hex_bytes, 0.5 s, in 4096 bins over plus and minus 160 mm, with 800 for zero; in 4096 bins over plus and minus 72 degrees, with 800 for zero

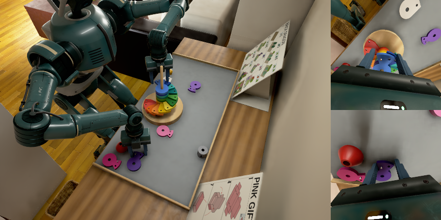R -116 801 417, 3 98 -21, 99 0 12, 48. L -29 665 716, 0 100 -3, 98 0 20, 59. Base. Camera 1564, 0 78 63, 100 1 0

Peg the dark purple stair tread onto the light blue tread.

800800800800800800B5B81A8057DA8008008004FF800800800
